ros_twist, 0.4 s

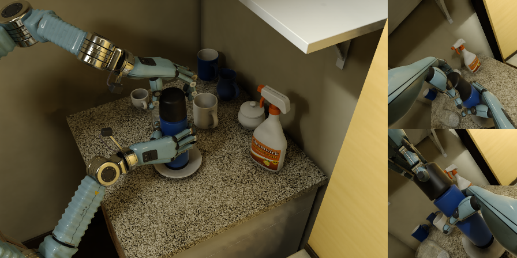R 652 -20 138, 50 84 -18, 86 -50 5, 65, tips 16 45 129, 25 125 127, 7 127 127, -11 133 123, -28 152 106. L 642 -42 256, 0 -1 -100, -100 7 0, 90, tips 16 -35 127, 25 -142 128, 7 -142 128, -12 -143 123, -27 -145 106. Camera 329 -799 956, 32 63 -70, 89 -46 -1

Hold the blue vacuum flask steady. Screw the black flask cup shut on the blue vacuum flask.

right_twist: {linear: {x: 0.000, y: -0.001, z: 0.000}, angular: {x: 0.00, y: 0.00, z: 0.00}}
right_gripper: {position: 0.052}
right_thumb: {thumb_x: -0.003, thumb_y: -0.002, thumb_z: -0.003}
right_index: {index_x: 0.001, index_y: -0.002, index_z: 0.002}
right_middle: {middle_x: 0.000, middle_y: 0.000, middle_z: 0.000}
right_ring: {ring_x: 0.002, ring_y: 0.000, ring_z: 0.000}
right_little: {little_x: 0.000, little_y: 0.000, little_z: 0.000}
left_twist: {linear: {x: 0.001, y: -0.007, z: 0.001}, angular: {x: 0.01, y: 0.01, z: 1.62}}
left_gripper: {position: 0.079}
left_thumb: {thumb_x: 0.000, thumb_y: -0.021, thumb_z: 0.002}
left_index: {index_x: 0.000, index_y: 0.019, index_z: 0.001}
left_middle: {middle_x: 0.000, middle_y: 0.017, middle_z: 0.000}
left_ring: {ring_x: 0.000, ring_y: 0.017, ring_z: 0.000}
left_little: {little_x: 0.001, little_y: 0.018, little_z: 0.000}
